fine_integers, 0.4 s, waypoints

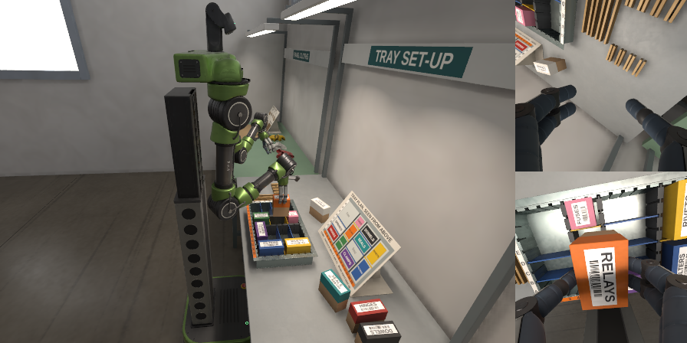R 337 -12 1085, 0 -2 -100, -6 -100 2, 52, tips 0 -34 145, 12 35 146, -12 35 146. L 350 502 1134, 35 -42 -84, -20 84 -50, 59, tips 0 39 145, 12 -38 147, -12 -38 146. Base. Camera 80 -1102 1791, 10 89 -45, 99 -11 2
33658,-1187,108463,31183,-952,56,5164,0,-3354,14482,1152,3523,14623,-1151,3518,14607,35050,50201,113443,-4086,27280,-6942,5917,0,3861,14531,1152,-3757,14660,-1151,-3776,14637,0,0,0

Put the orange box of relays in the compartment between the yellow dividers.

33537,1441,104063,31271,76,33,3716,0,-1478,13995,1151,1860,14318,-1151,1859,14303,35050,50201,113443,-4084,27303,-6926,5970,0,3886,14533,1151,-3773,14657,-1151,-3788,14632,12,-26,-1
